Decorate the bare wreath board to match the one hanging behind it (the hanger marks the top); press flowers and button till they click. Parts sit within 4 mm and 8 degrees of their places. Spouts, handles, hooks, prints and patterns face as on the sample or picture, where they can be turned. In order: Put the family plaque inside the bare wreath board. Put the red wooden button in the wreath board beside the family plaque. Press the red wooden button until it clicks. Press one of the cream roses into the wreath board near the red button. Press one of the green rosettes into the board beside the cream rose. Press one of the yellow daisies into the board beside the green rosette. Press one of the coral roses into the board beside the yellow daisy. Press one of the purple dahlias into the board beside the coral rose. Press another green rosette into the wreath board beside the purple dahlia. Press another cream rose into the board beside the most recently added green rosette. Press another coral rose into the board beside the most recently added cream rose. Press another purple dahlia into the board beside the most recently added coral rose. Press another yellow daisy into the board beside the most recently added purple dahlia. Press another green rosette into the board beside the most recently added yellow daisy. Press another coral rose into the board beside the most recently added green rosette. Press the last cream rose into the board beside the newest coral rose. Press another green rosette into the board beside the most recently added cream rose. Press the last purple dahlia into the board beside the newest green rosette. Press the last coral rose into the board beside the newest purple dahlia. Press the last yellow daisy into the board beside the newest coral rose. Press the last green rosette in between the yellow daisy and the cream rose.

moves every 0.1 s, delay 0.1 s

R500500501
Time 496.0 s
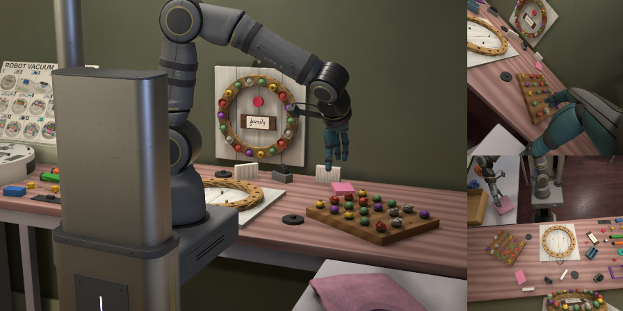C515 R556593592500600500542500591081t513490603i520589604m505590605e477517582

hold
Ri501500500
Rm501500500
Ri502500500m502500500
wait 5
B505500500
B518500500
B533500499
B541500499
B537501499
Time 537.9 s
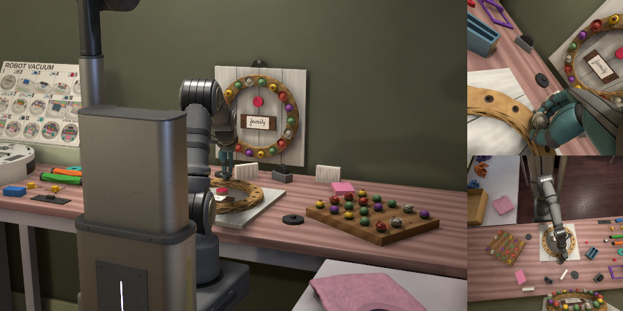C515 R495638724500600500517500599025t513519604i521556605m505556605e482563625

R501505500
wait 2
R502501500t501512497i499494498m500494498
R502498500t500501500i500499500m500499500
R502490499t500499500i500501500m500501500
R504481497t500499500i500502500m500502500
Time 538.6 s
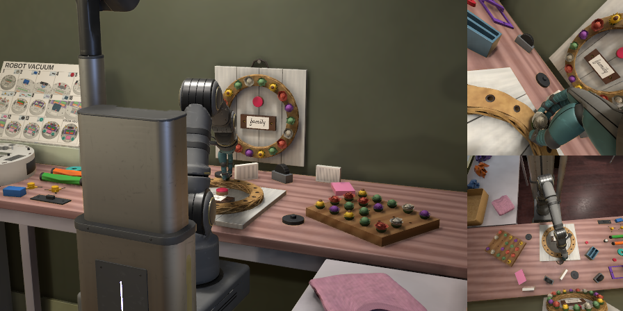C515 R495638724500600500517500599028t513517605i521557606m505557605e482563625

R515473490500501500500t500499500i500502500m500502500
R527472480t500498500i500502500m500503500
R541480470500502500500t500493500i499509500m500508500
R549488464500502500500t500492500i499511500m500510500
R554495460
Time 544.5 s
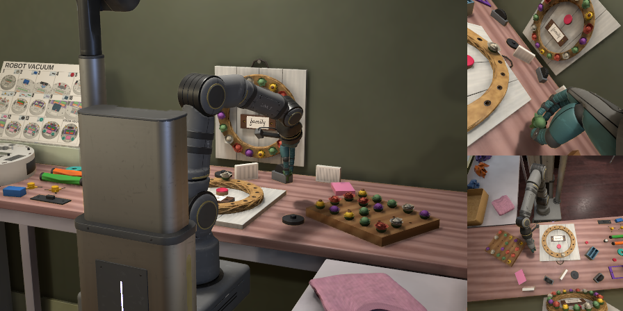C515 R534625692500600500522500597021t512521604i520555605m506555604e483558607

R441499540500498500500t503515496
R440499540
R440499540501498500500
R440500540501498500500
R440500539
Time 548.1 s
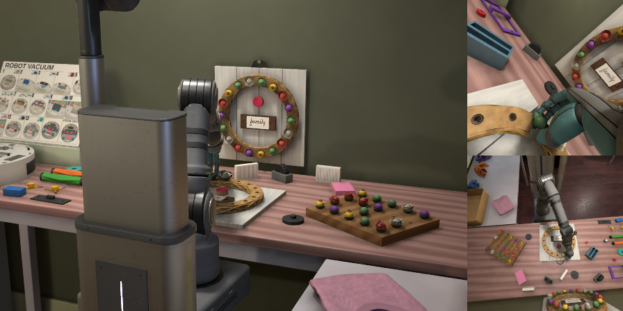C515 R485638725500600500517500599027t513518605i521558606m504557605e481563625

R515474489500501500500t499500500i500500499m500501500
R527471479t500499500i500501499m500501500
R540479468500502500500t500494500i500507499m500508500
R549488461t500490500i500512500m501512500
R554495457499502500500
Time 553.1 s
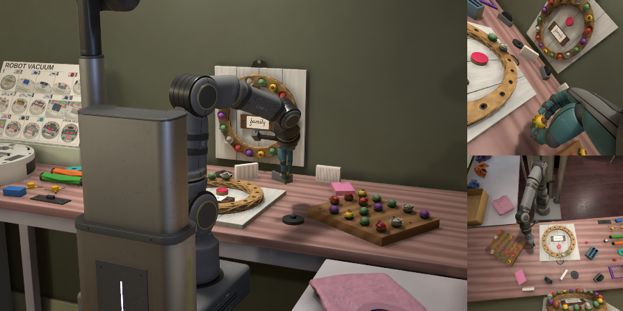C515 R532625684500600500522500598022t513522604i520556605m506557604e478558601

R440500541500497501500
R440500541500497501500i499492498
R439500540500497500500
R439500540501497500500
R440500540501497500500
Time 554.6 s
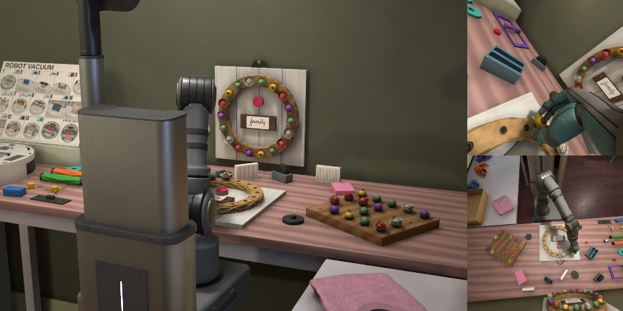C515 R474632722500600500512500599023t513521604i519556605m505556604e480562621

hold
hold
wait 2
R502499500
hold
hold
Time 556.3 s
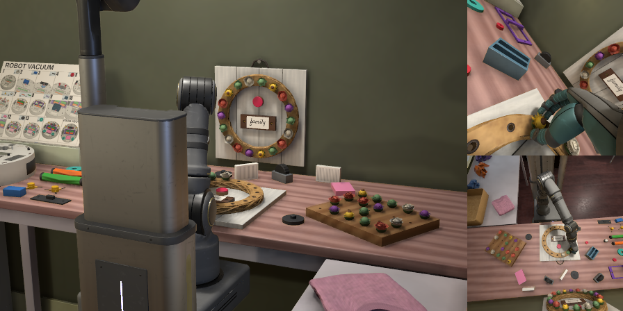C515 R474638722500600500512500599025t512520605i520557605m505558605e480562623

hold
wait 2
R501503500t503519495i499492498m500492498
R501498500t501506499i500497499m500497499
R501490500t500499500i500501500m500501500
R504482499t500499500i500501500m500501500
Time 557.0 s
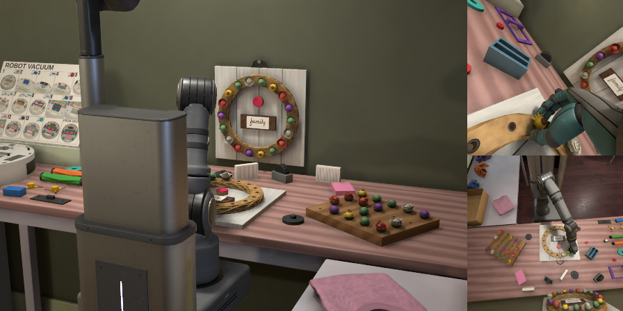C515 R474638722500600500512500599028t512518605i521558605m505559605e480562623

R516474493500501500500t500499500i500502500m500501500
R531471485500502500500t500498500i500502500m500502500
R546479477500503500500t500495500i500506500m500506500
R556488472t500491500i499510500m500511500
R562495468500503500500i499509500m500508500
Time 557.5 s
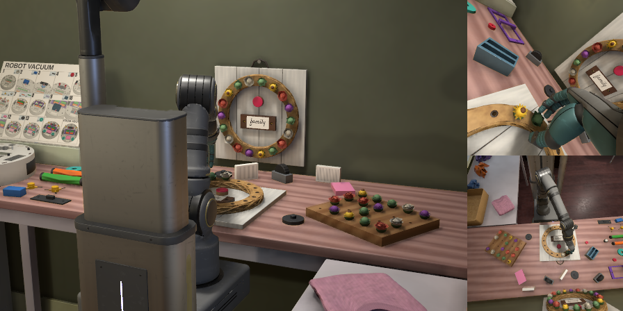C515 R486629716500600500514500599039t512513605i521564605m505565605e480560615

R565498467t501495500
R566499467500503500500
R565500468500503500500
R565500468
R565500467499503500500
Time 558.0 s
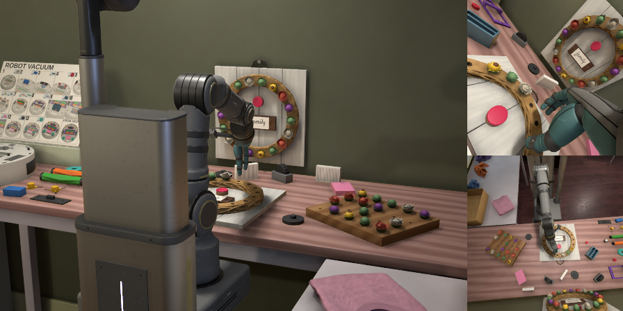C515 R512629703500600501518500598049t513508605i520570605m505570605e481558608

R566500467
R566500467500503500500
R565500467500503500500
R565500467
R565500467500503499500
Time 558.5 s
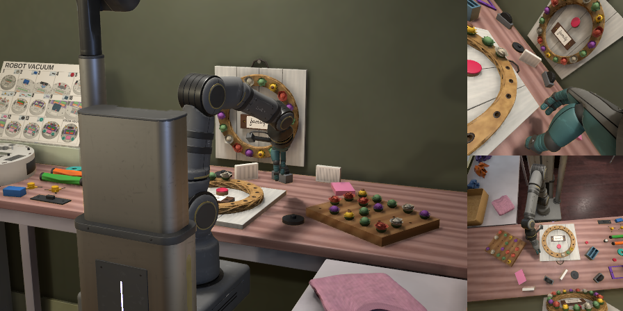C515 R538629690499600500522500598049t513508605i520570605m505570605e485559608

R565500468
R565500467500503499500
R563502468499503500500
R555510472499503500500
R544518478500503500500
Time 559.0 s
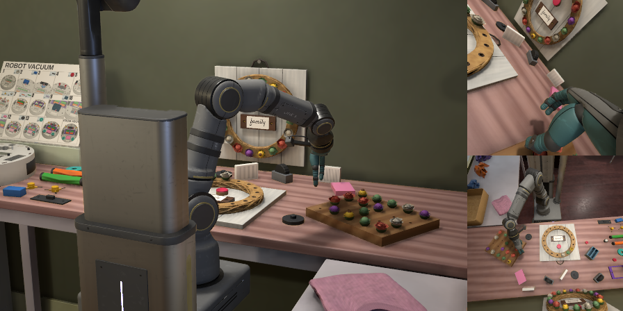C515 R563630677500600500525500597049t513508605i520570605m505570605e496562611

R528520486
R515517492
R506511497
hold
hold
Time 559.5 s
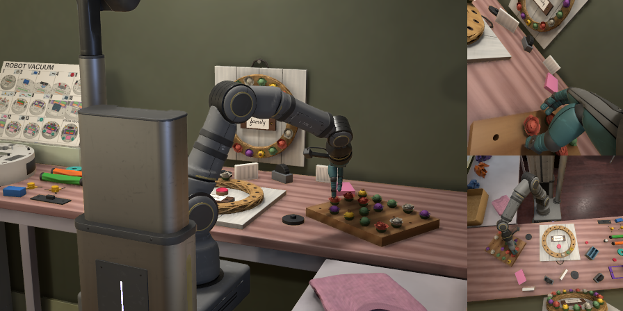C515 R570636673500600500527500596049t513508605i520570605m505570605e501564612

hold
hold
hold
hold
R499500501
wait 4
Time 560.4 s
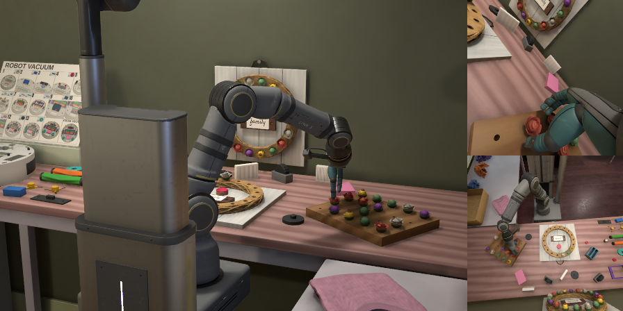C515 R570636673500600500527500596049t513508605i520570605m505570605e501564612

R500508500t500506500i500495500m500495500
R500515500
R500517500i500495500m500495500
R501513500t500505500i500495500m500495500
Ri500495500m500495500
R500504501t500504500i500495500m500495500
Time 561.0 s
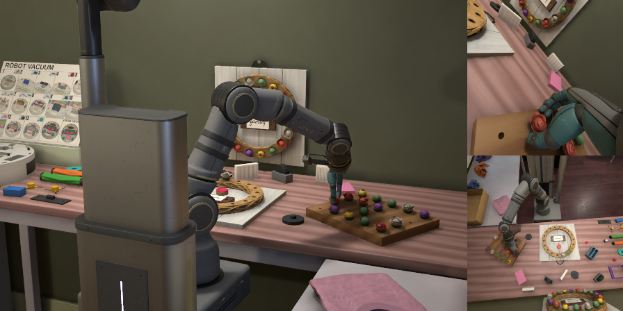C515 R570641673500600500527500596035t513515605i520563605m505563605e502564613

R500501501t500505500i500495500m500495500
R500499501t500505500i500495500m500495500
R500491500t500501500i500499500m500499500
R499481500499499500500t500507498i500497499m500498499
R496465502500498500500t501514497i499495499m500495498
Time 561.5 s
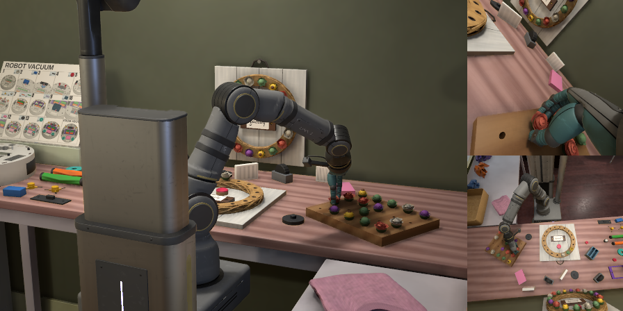C515 R570640673500600500527500596029t513517605i520558606m505558606e502564613

R489455504500497500500t501518495i499492498m500492497
R473459511500497500500t501516496
R456472518500496500500t501516496i499490498m499491497
R442486524500496500500
R436494526500496500500i499492498
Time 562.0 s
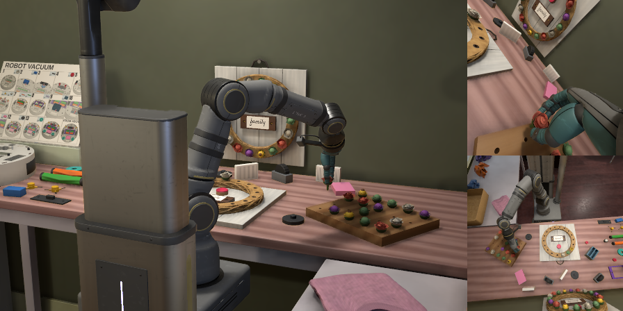C515 R561626677500600500523500597023t513522604i520557605m505557605e492560609

R434498527499496500500
R434500527500496500500
R434500527500495501500
R434500527500495501500
R433500527500495501500
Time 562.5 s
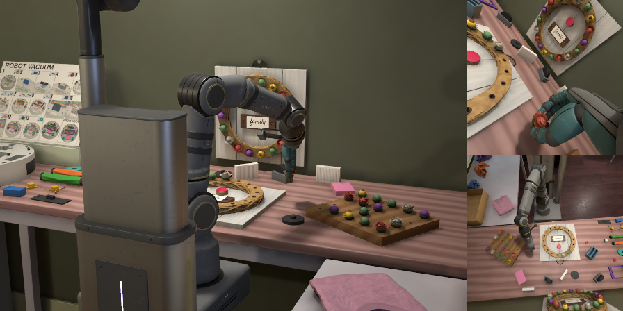C515 R534625688500600500518500598021t513522604i520556605m505556605e482558605

R433500527500496500500
R433500527500496500500
R434500527500496500500
R434499527500496501500
R434499527500496500500
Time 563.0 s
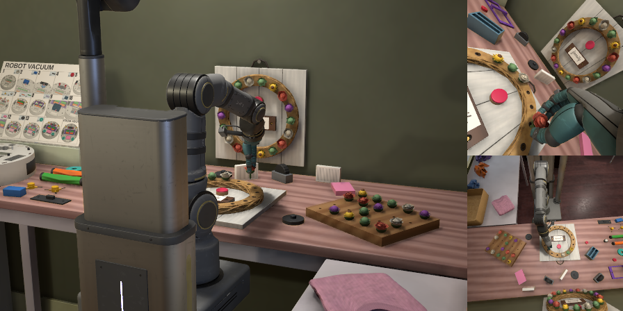C515 R508626699501600500512500599021t513522604i520556605m505556605e477558603

R433499527500496501500
R434500527500496500500
R434500527501496501500
R435501526501496501500
R443508523501496501500
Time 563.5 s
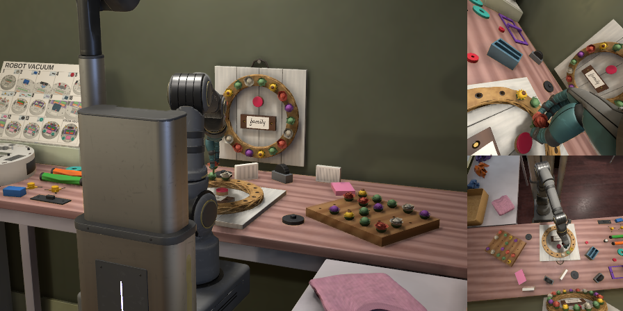C515 R481626710501600499506501600021t513522604i520556605m505556605e478558609

R454516519500496500500
R471520512500497500500
R485517507
R495511502
hold
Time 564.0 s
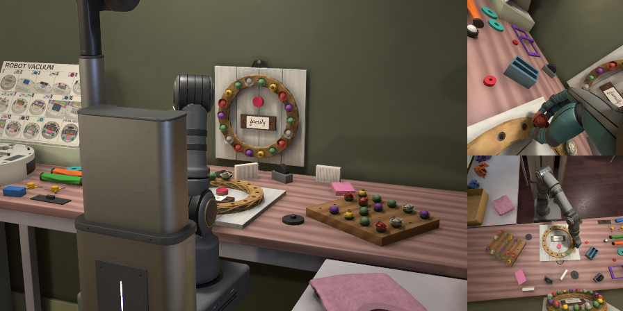C515 R466631716501600500502500600022t513522604i520556605m505556605e479560616

hold
hold
hold
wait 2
Rt500517495
hold
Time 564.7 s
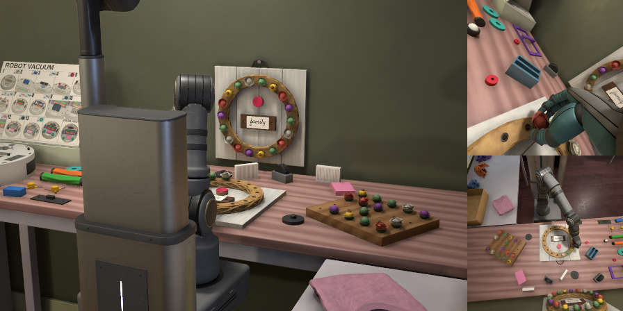C515 R466632716500600500502500600025t513519605i520557605m504557605e479560616

R502500500
hold
hold
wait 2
R500504500t502523493i499489497m501490497
R499508501t502524492m501490496
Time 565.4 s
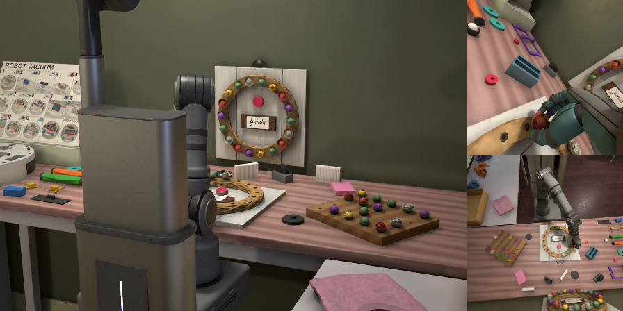C515 R466632716500600500502500600026t512519605i520557605m504557605e479560616

R499514501i498488496m500489496
R499518500
R500518500
R501516500
R501510500
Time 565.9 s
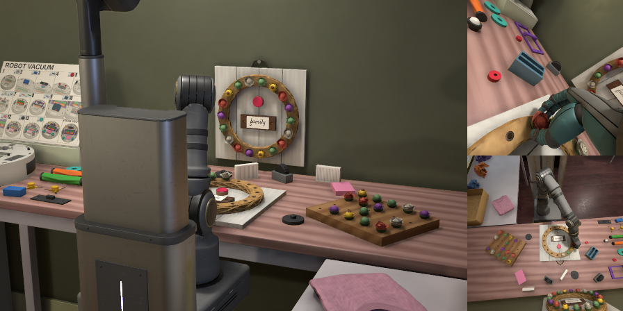C515 R466638716500600500502500600025t512520604i520557605m505558605e480561619

hold
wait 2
R501502500t501513498i499494499m500495499
R501498500t500500501i500500501m500499500
R501491500t500499500i500501500m500501500
R504482498500501500500t500499500i500501500m500502500
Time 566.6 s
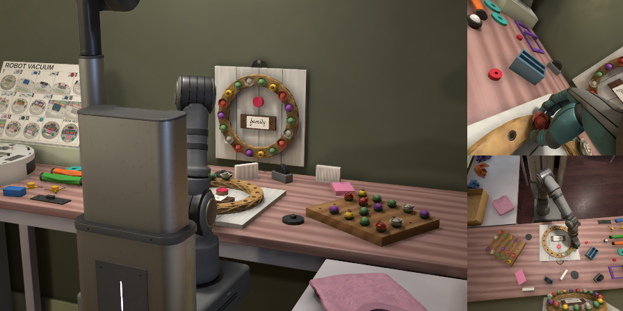C515 R466638716500600500502500600028t512517605i520558606m505558605e480561618

R515474491500504500500t500499499i500502499m500502499
R529471483500507500500t500498499i500502499m500502499
R544479474500509500500t500493500i500508500m500508500
R554488468500510500500t500492500i500510501m500510501
R559495464500510500500
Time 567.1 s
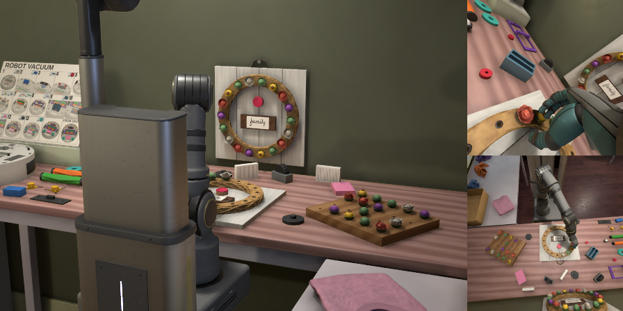C515 R475630710500600500509500600038t512513604i520564605m505564605e477558608

R562498463500510500500i500504500
R562500463499510500500t501499500
R563500463500510500500
R562500463500510500500
R562499462500510500500
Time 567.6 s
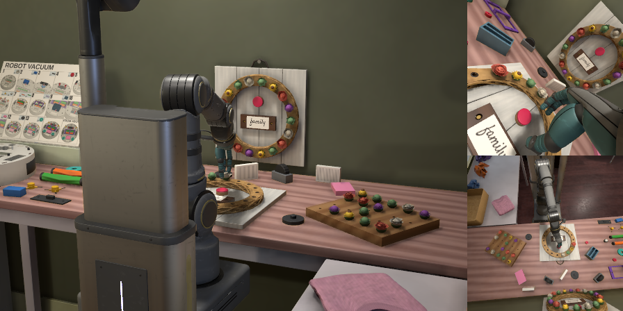C515 R499629696500600500523500597049t513509604i520570605m505570605e473558598

R562499463499510500500e496500492
R562500463499510500500
R563500463499510500500
R562501463500510500500
R562500463500510500500
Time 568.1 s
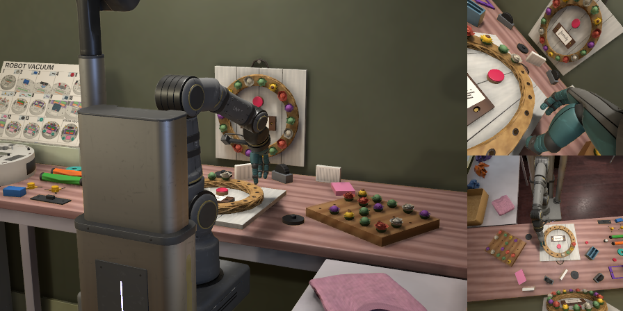C515 R524629681500600500536500593049t513509604i520570605m505570605e473558596

R562500463500510500500
R562500463499510499500
R562500463499510499500
R562500463500510499500
R561502464500510500500
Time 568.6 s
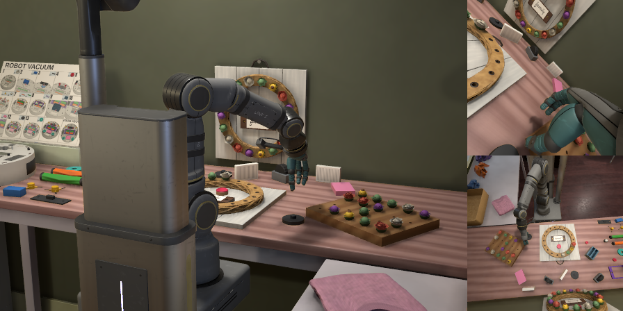C515 R548629666500600500548500587049t513509604i520570605m505570605e479557599

R553510468500510500500
R542518475500509500500
R527520484500507499500
R514518492500505499500
R506511497
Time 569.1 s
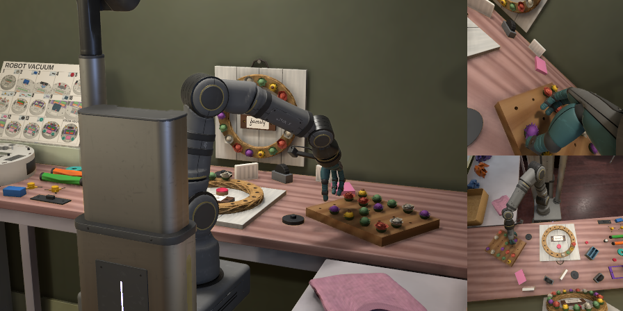C515 R566634655500600500559500581049t513509604i520570605m505570605e487558604

hold
hold
R500500500
hold
hold
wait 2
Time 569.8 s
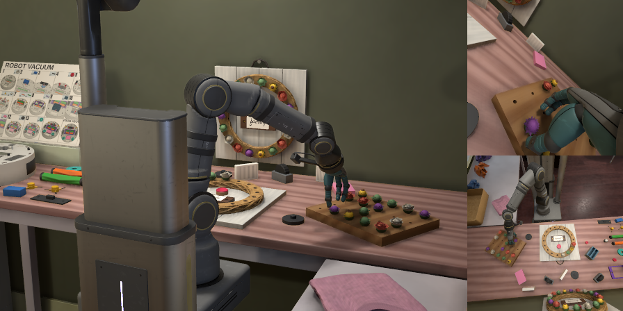C515 R567636654500600500560500580049t513509604i520570605m505570605e487559604

R500500501
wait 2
R500508501t500506500i500495500m500495500
R500515500
R500517500i500495500m500495500
R500514500t500504500i500495500m500495500
Rt500504500i500495500m500495500
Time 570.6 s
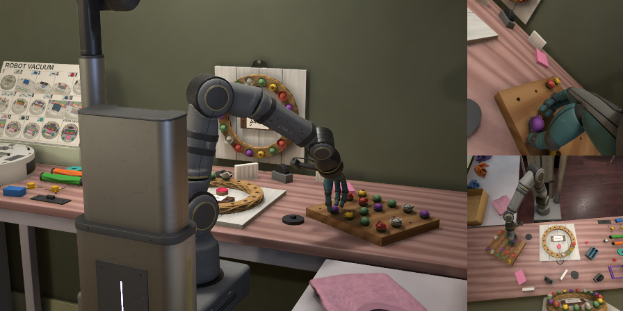C515 R567640654500600500560500580037t513514604i520564605m505564605e489559605

Rt500504500i500495500m500495500
Rt500504500i500495500m500495500
R500498500t500504500i500495500m500495500
R500491500500499501500t500499500i500495500m501500500
R500481501500497501500t500505499i499498499m500498499
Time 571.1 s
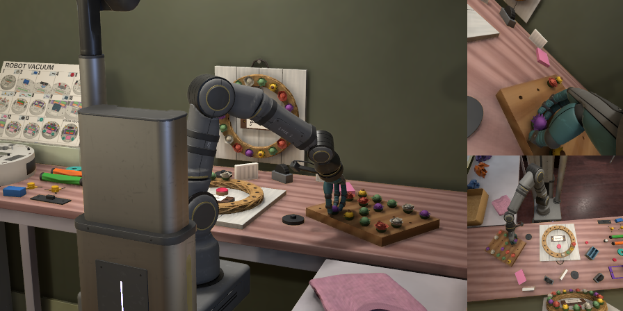C515 R567641654500600500560500580029t513517605i520557606m505558606e489559605

R497465502500493500500t501512498i499496499m500495498
R490455505500490500500t501518496i499494498m500492497
R475459513500487500500
R458472521499486500500t501516496i499491498m500491497
R446486527499486500500
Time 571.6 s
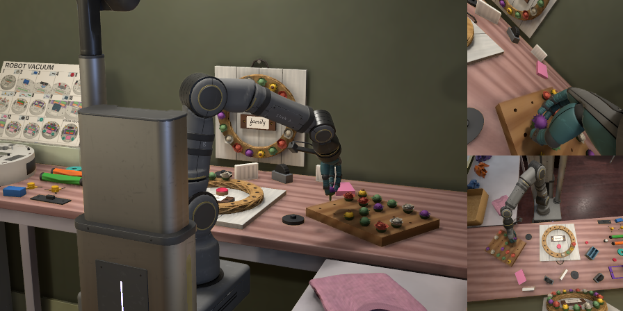C515 R561627658500600500549500587023t513521604i520557605m506557605e483558601

R440494529500486500500
R439499530500486501500
R438500530500485501500
R438500530500485501500
R438500530500485501500
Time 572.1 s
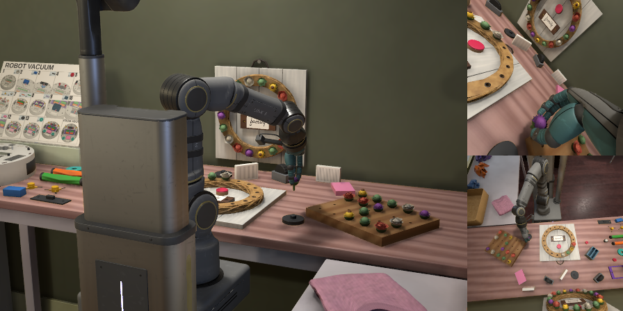C515 R536625670500600500530500595022t513521604i520555605m506556605e474558594

R438500530500486500500
R439500530500486500500
R439500531500486500500
R439500530500485501500
R438500530500485501500
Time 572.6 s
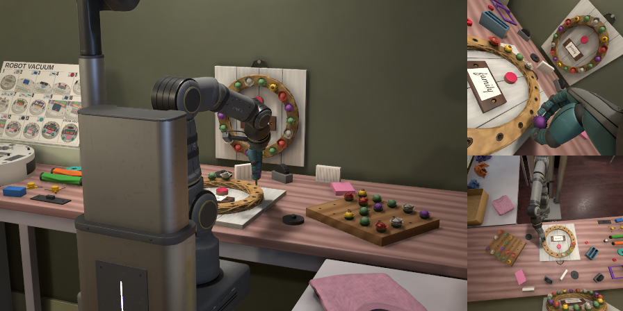C515 R511625682501600500511500599022t513521604i520555605m506556605e471558592

R438500530500485501500
R438500530500486501500
R438500531501486501500
R438499531501486501500
R438500530501485501500
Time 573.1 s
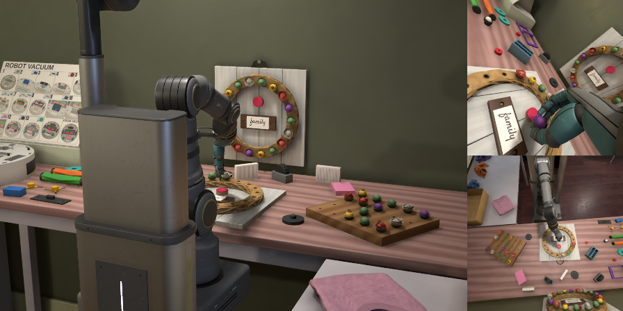C515 R486625694500600500491500600022t513521604i520555605m506556605e472558595

R439500530500485500500
R440501530500486500500
R447508526500486500500
R457516521501486501500
R472519513501489501500
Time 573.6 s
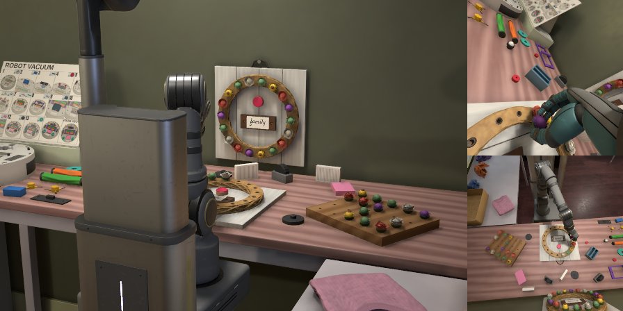C515 R463628705501600499471501596022t513521604i520555605m506556605e476558606

R486517508
R495511503
hold
hold
Rt503516496m499493498
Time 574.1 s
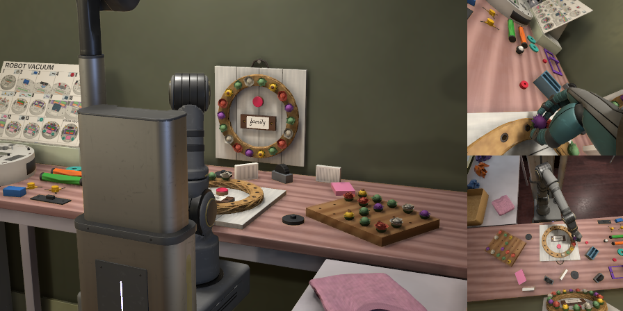C515 R460632707500600500466500594024t512520604i520556605m506556605e477558610

hold
hold
hold
hold
R502499500500499500500
hold
